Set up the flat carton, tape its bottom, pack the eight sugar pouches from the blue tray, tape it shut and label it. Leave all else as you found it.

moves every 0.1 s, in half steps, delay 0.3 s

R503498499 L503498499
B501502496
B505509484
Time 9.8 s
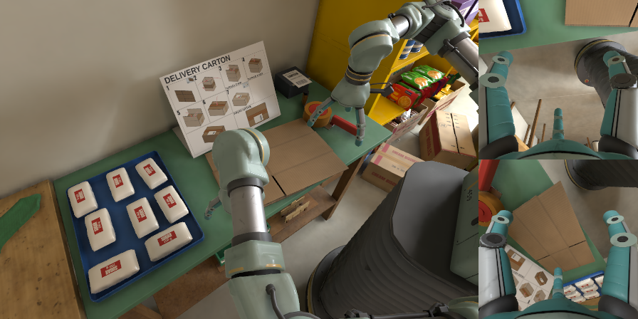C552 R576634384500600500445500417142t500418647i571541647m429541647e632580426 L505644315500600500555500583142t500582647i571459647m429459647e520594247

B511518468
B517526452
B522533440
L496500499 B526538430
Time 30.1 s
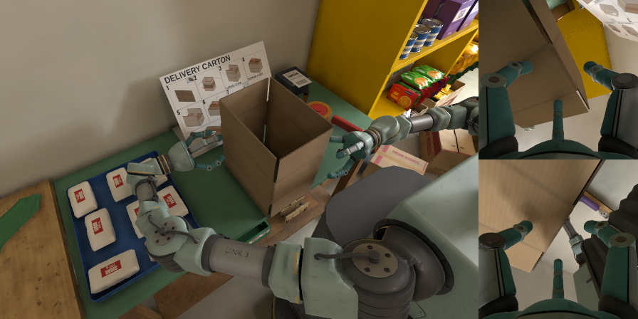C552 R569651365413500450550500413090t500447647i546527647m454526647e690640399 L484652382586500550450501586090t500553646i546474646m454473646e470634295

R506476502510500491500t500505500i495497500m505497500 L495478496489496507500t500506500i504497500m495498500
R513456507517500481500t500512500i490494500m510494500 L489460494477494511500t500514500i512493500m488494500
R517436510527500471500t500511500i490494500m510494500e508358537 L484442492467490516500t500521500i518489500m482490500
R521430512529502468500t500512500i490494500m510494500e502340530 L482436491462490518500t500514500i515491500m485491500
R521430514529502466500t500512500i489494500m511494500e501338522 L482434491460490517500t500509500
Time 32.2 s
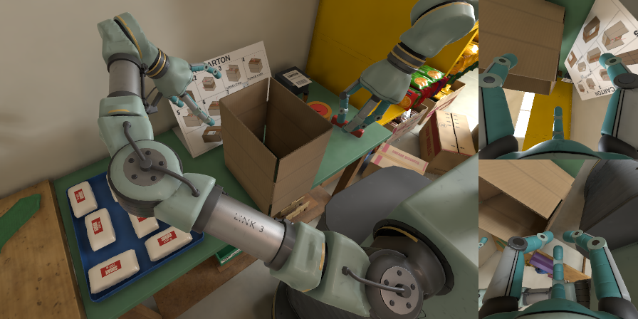C552 R564606353465594495551514415019t500482647i515509647m484509647e650534377 L479608382543585531410537524136t500576647i565462646m434462646e473577299

R450504448515502482500 L570506519464456542500
R474502472508502490500 L557510514471466532500
R490500486 L543508511481476523500
L525506507489486513500
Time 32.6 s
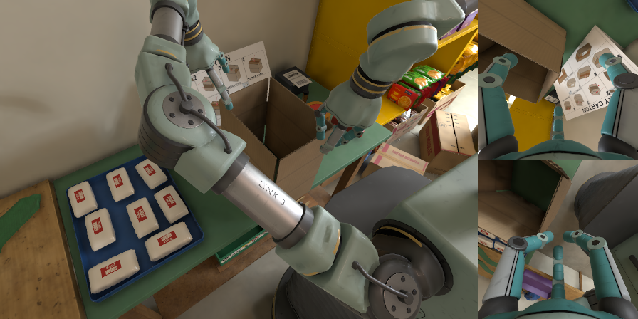C552 R550606339486598511553517417019t500482647i515509647m484509647e621527356 L487603385517598512402518491136t500576647i565462646m434462646e486563310

L512502502
R501498498
hold
hold
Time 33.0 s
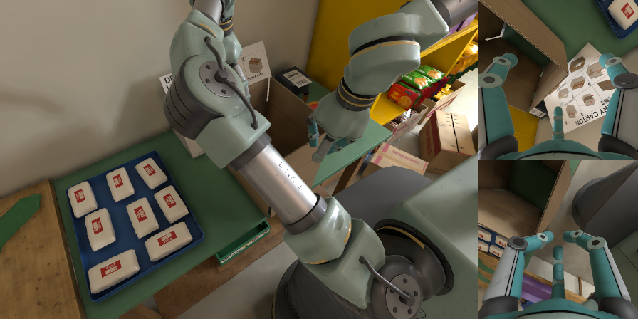C552 R546607336491599514553517417019t500482647i515509647m484509647e615528351 L494605387501600501404501474136t500576647i565462646m434462646e493559317

hold
hold
hold
L504498499
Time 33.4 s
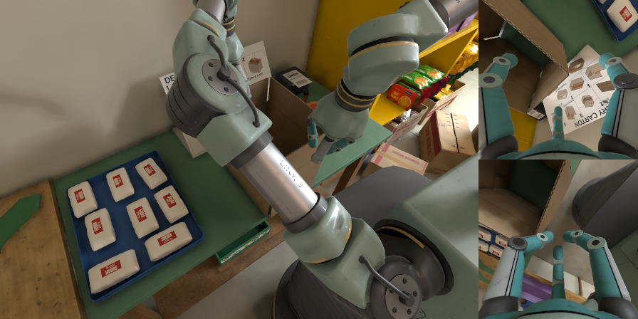C552 R546607336491599514553517417019t500482647i515509647m484509647e615528351 L494605387500600500404500473136t500576647i565462646m434462646e494559318

R504498499
L506498500
hold
hold
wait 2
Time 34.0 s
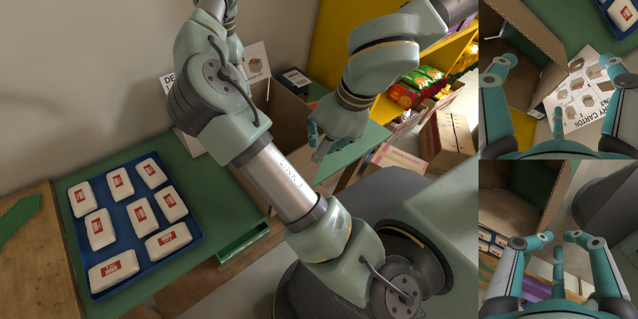C552 R546607336491599514553517417019t500482647i515509647m484509647e615528351 L495606388500600500404500473136t500576647i565462646m434462646e494559318

R503520499e491504501 L503518497
R502544501e482508504 L504540495e485516499
R501564503 L505560493
R499566504 L505564493
R495550509 L508550488
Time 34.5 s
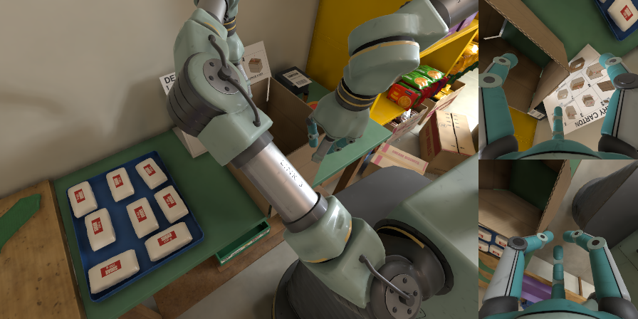C552 R546607336491599514553517417019t500482647i515509647m484509647e615528351 L495606388500600500404500473136t500576647i565462646m434462646e494559318

R491532518 L513532481
R482518534505500504500 L522516469
R472512547509500505500 L530510458
R467516556512500508500 L535508451
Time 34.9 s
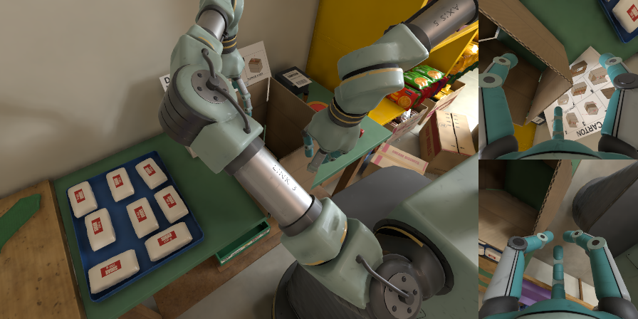C552 R546617337491599514553517417019t500482647i515509647m484509647e611530351 L495615387500600500404500473136t500576647i565462646m434462646e490563317

R464522559514500509500 L535508449
R466532558516500510500 L527508459
R469540552516500510500 L522506469498500499500m505499502
R476548544516500510500t500495502 L516504480
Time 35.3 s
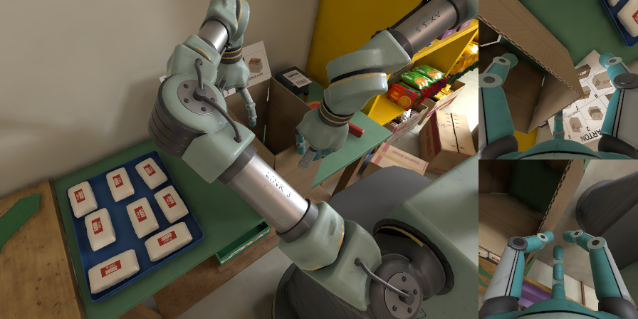C552 R542619343489598518553521418019t500483646i515509647m484509647e609531353 L498618382500600500404500473137t500576647i565462646m432462646e487563312

R481552536516500510500t500494502e468520501 L512504485m509499503
R489550526516500510500t500493502e468520499 L512506485m510499503
R493546519514500509500t500493503e470518500 L514510484m512500503
R496536511512500508500t500493503e477514500 L519520477m512500503
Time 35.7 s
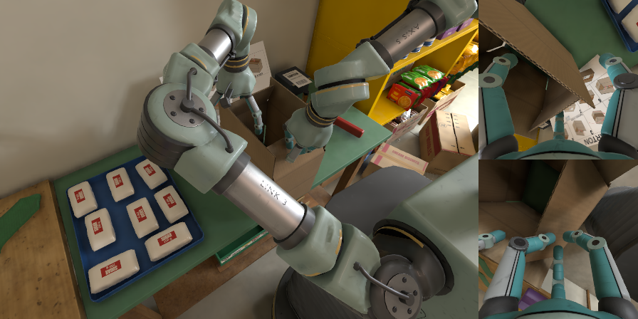C552 R536625351484595525551530420017t500486645i515509647m484509647e605533353 L502619376500600501404500472140t500576647i565462646m428462645e484563308

R500528506511500506500t500498501i501500500e480514501 L521528471m512501503
Rt500502499e485514507 L522538468m512501503
R501512503506500502500t500503499 L522546468
Re493510514 L518550473m511501502
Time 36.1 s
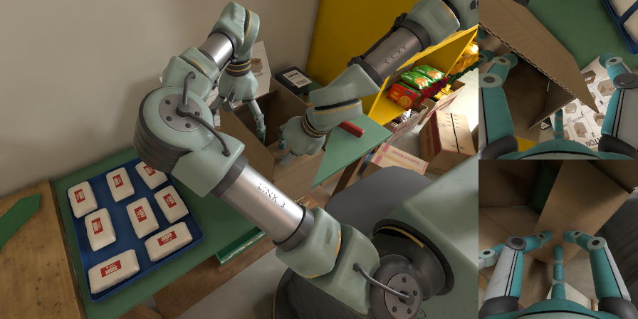C552 R534632354479592532550538422021t500479648i515509647m485509646e601535352 L503621374500600501404500472138t500576647i565462646m431461646e483564307

Ri502501501m498501501 L517550476m510502502
R506496500500496500500 L512550483
R509486499501490498500i503501501 L511546487
R517464500501478496500i503502501 L507534492m508502502
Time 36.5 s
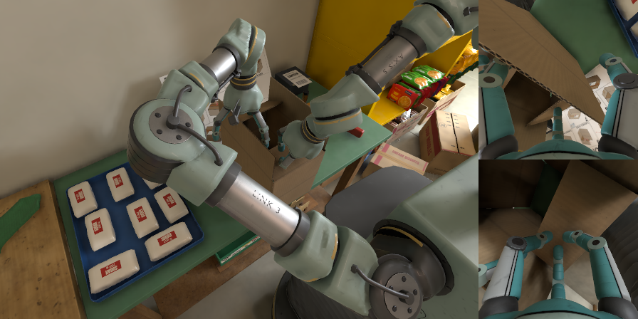C552 R534634355478591535549541424018t500482647i514508646m486508646e600537352 L506627370500600501404500472136t500576647i565462646m434461646e480567304

R526442499502464494500m498502501 Lm507503502
R532422499503454492500m499501501 Lm505503502
R535414498501450492500i499500500m501500500 L503506497
R535412498501448492500m501500500 Li501501500m503502501
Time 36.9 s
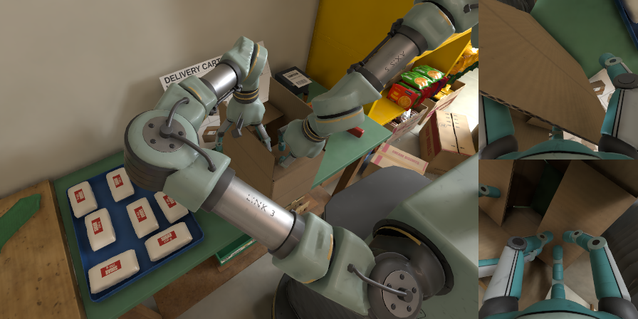C552 R534632355477591534553541426020t500482647i516509646m484508646e601536354 L507634368501600501404501472134t500576647i565462646m437461647e478571304

R533414497501448492500i499499500 Lm503501501
R530420498501452492500 Li502500501m502501501
R527428497503458492500
R522444497502468494500 Lm501501501
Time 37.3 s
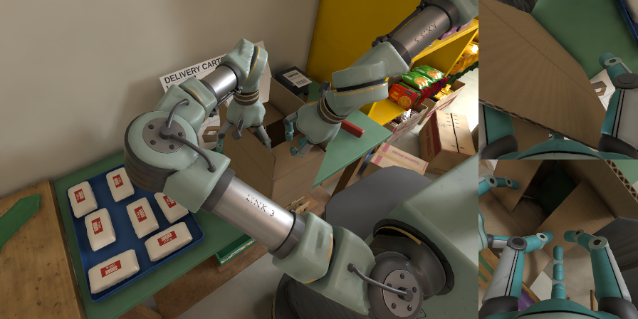C552 R539621355473592529571539442021t500482647i516510647m484509647e613532360 L508634368501600501404501472133t500576647i565462646m438463648e478571304

R515460499502476494500 Lm500501500
R511476500
Lm500501500
R504494499500498500500 Li501501499m499500500
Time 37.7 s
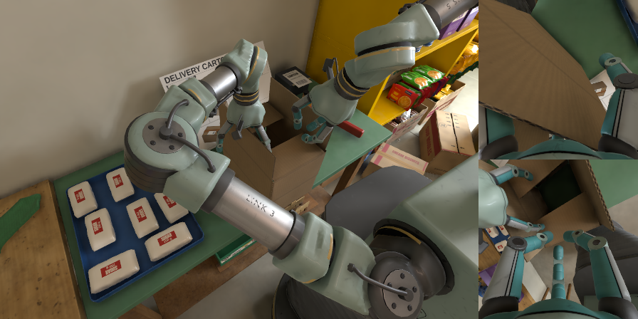C552 R543609354470593523584537461020t500482647i516509647m484509647e622531364 L508635368501600500404501472134t500576647i566462647m437463648e477572304

hold
Lm499500499
Lm498500499
Lt500496500
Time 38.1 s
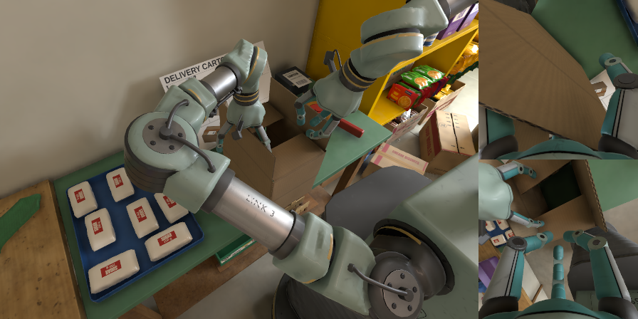C552 R544607354470593521587535466020t500482647i516509647m484509647e624530365 L508635367501600500404501472135t500576647i566462647m436463647e477572304

Lt500481504
Lt500478504m499500500
Lt500478503
Lt500478501m500501500
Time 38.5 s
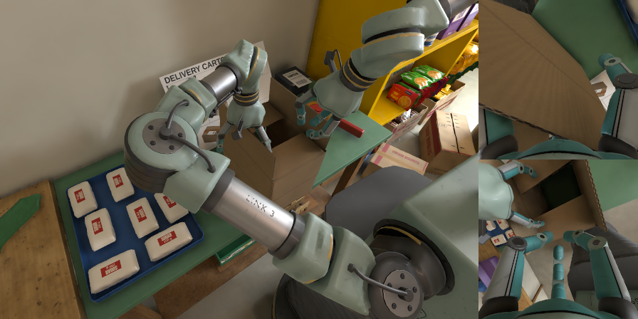C552 R544606354470593521587536466020t500482647i516509647m484509647e624530365 L508635367501600500404501472133t500573647i566462646m435462647e477572304

Lt500478499i500501500
Lt500480498
Lt500486497
hold
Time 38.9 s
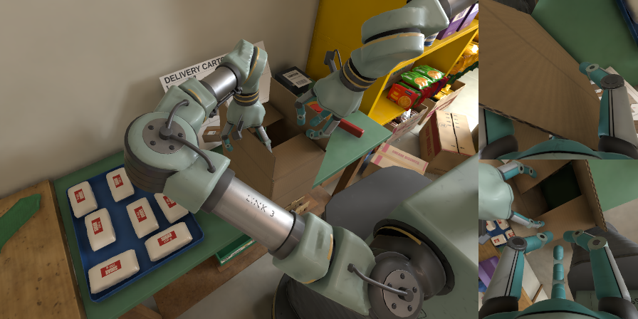C552 R544606354470593521587536466020t500482647i516509647m484509647e624530365 L508635367501600500404501472113t500543651i566462646m435462647e477572304

hold
hold
hold
R511498534497478509500t500492500i507504500m493504500
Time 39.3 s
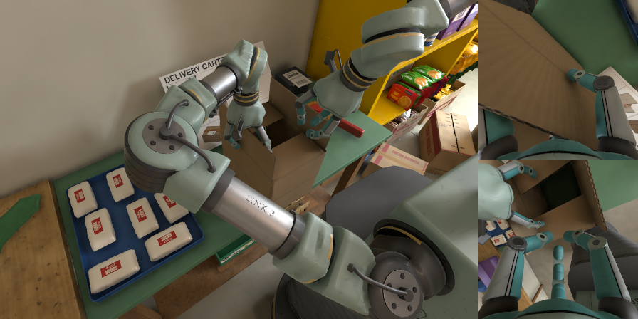C552 R544606354470593521587536466020t500482647i516509647m484509647e624530365 L508635367501600500404501473102t500526648i566461646m435462646e477572304

R522496569494454517500t500484500i514508500m486508500
R531496603491434524500t500477500i520512500m480511500
R537498617492426529500t500475500i523513500m477513500
R536498619491426531500t500482500i517510500
R535498617491426531500m490506499
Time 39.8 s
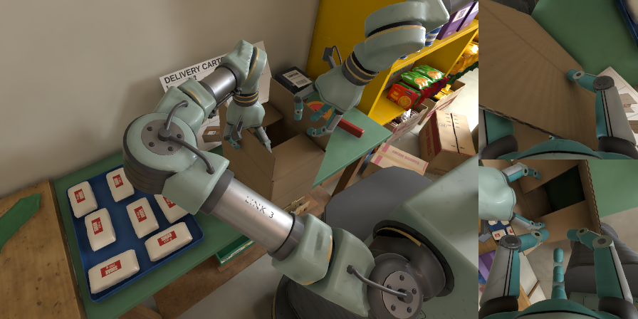C552 R545606359464592515589539477042t500470647i525514647m475514647e628532371 L507635367501600500404501473102t500525648i566461646m435462646e477572304

R533496616492424529500 Lt500497498
R533500616492424529500 Lt500494496
R534508612494428530500 Lt500493495
R538522603492436527500 Lt500491494
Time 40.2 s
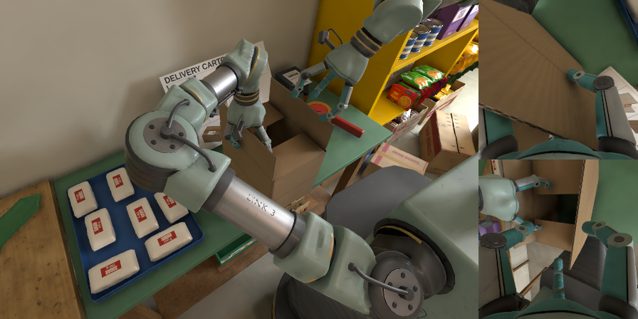C552 R550606379447584489583554513086t500449647i544525647m456526647e650555398 L508635367501600500404501473102t500525648i566462646m435462646e477572304

R543552583495454520500 Lt500489494
R541580557e533578527 Lt500489496i500503501m501503501
R527600527
R504600501
